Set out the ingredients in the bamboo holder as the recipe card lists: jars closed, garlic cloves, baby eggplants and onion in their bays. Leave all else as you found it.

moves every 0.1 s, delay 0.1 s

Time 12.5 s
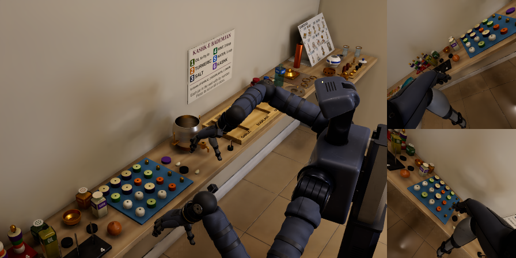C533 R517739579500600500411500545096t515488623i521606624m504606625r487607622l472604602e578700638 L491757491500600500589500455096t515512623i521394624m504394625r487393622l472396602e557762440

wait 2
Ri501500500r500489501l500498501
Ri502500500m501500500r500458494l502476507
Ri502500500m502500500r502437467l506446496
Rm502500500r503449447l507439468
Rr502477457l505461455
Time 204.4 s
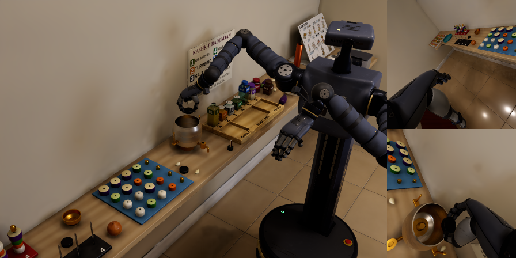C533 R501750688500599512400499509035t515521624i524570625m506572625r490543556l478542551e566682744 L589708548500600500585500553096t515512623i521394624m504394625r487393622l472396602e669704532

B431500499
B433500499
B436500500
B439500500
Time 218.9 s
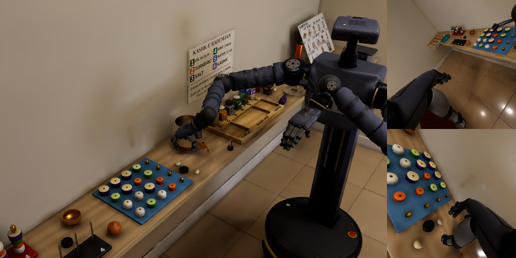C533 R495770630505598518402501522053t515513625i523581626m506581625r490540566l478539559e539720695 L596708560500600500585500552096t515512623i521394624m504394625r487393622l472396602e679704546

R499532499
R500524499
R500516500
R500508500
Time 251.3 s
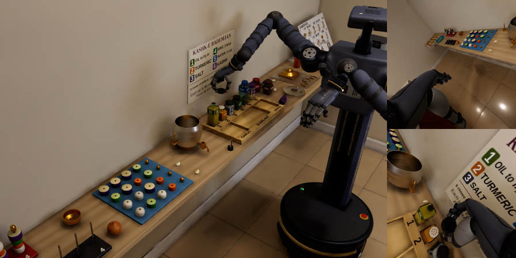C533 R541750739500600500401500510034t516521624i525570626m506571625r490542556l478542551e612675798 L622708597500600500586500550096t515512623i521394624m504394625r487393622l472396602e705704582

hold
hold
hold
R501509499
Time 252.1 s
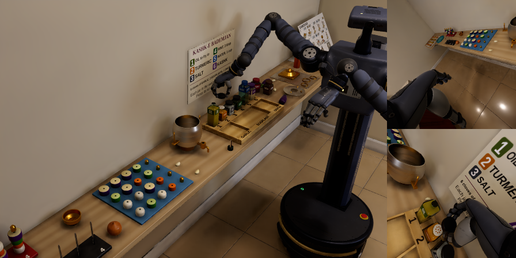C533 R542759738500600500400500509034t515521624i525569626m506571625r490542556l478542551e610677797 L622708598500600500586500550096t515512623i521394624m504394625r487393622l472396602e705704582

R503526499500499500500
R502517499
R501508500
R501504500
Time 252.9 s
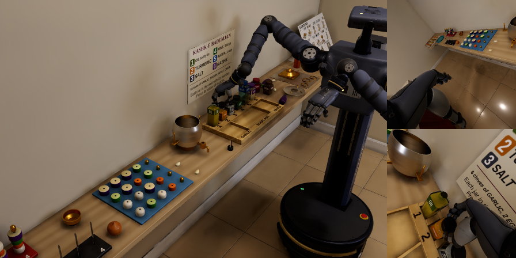C533 R543770738500600500400500507034t515521624i525569626m506571625r490542556l478542551e605680795 L622708598500600500586500550096t515512623i521394624m504394625r487393622l472396602e705704582

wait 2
R500501500
R499503500498500499500
R498505501497500499500
R499505501
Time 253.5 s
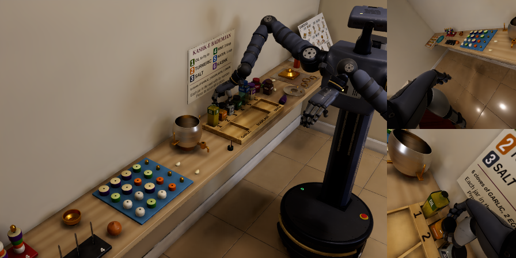C533 R543771738500600499400501507034t515521624i525569626m506571625r490542556l478542551e605680795 L622708598500600500586500550096t515512623i521394624m504394625r487393622l472396602e705704582

R500505500
R500506499
R500506499
R500504500
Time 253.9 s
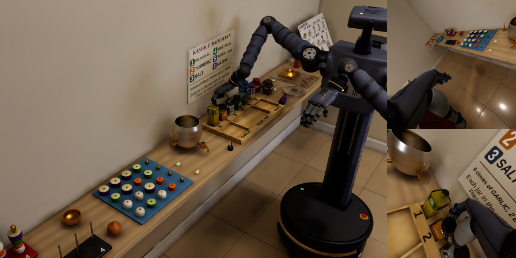C533 R543774738501600497400501507034t515521624i525569626m506571625r490542556l478542551e604681795 L622708598500600500586500550096t515512623i521394624m504394625r487393622l472396602e705704582

hold
hold
Rt502522495i498489497m500490497
Rt501508499i499496499m500496499
Rt500499500i500501500m500501500
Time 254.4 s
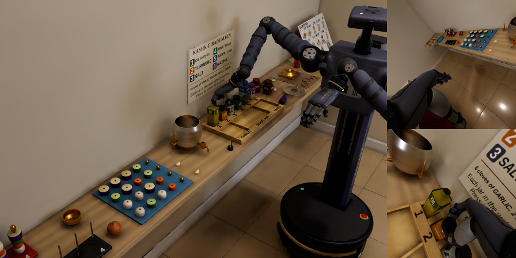C533 R543775738501600497400501507034t515521624i524569626m506571625r490542556l478542551e604681795 L622708598500600500586500550096t515512623i521394624m504394625r487393622l472396602e705704582

Rt500498500i500502500m500502500
Rt500498500i500503500m500503500
Rt500497500i500504500m500504500
Rt500495500i500508500m500507500r500498503l500499501
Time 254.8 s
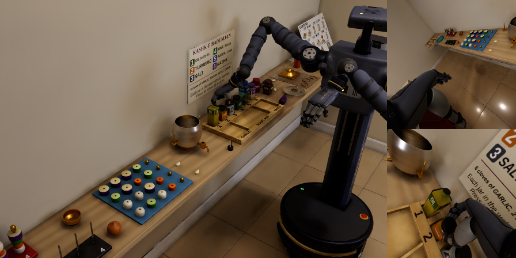C533 R543775738501600497400501507040t515518625i524572626m506573625r490542556l478542551e604681794 L622708598500600500586500550096t515512623i521394624m504394625r487393622l472396602e705704582

Rt500497500m500504500r500498506l501498505
Ri499504500r500498506l500498504
Rr500500503l501498506
R501499500r500500502
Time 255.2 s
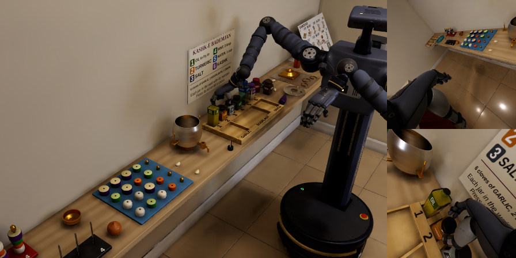C533 R543775738501600497400501507050t515514625i524579626m506579625r490540561l478540555e604681795 L622708598500600500586500550096t515512623i521394624m504394625r487393622l472396602e705704582

R501493501r500500502l501500504e505500503
R502486501
R502488501r500500502l500500501
R501495500r500500502
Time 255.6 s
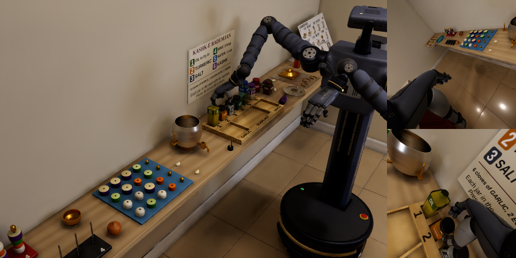C533 R543772738501600497400501507050t515514625i523579626m506579625r490540564l479539559e606681796 L622708598500600500586500550096t515512623i521394624m504394625r487393622l472396602e705704582

hold
hold
hold
Rt500504500i500496500m500497500
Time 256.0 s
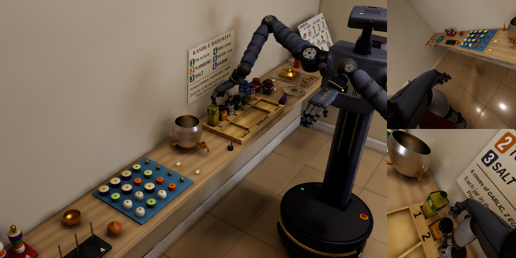C533 R543771738501600497400501507050t515514625i523579626m506579625r490540566l478539559e606680796 L622708598500600500586500550096t515512623i521394624m504394625r487393622l472396602e705704582

Rt500512500i500488500m500488500
Rt500512500i500487500m500488500
Rt500512500i500486500m500488500
Rt500510500i500493500m500495500
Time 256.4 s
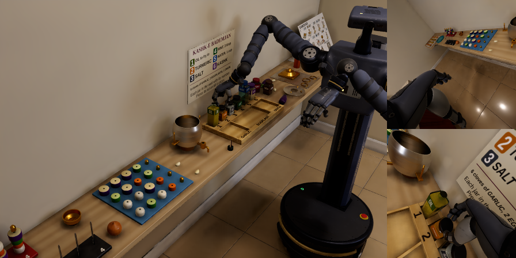C533 R543770738501600497400501507028t515525625i524568626m506568625r490540566l478539559e606680796 L622708598500600500586500550096t515512623i521394624m504394625r487393622l472396602e705704582

Rt500504500i500495500m500495500
Rt500504500m500496500
Rt501506498i500495499m500495499
Rt500502500i500499500m500499500
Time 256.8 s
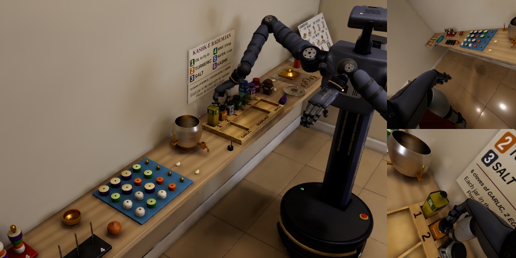C533 R543770738501600497400501507014t515532625i524561626m506561626r490540566l478539559e606680796 L622708598500600500586500550096t515512623i521394624m504394625r487393622l472396602e705704582

R500502500
R500504500
R500506500i500501500
R500506500
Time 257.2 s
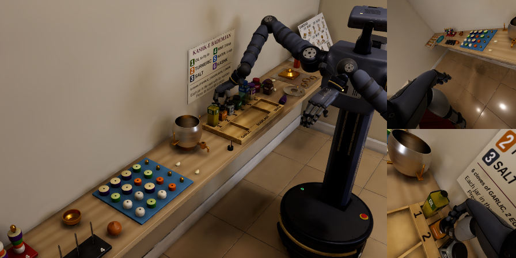C533 R543771738500600497400501507012t515533625i523560626m506560625r490540566l478539559e606680796 L622708598500600500586500550096t515512623i521394624m504394625r487393622l472396602e705704582

R501508500m501500500
R500511500500500499500i500501500
R500513500
R500514501
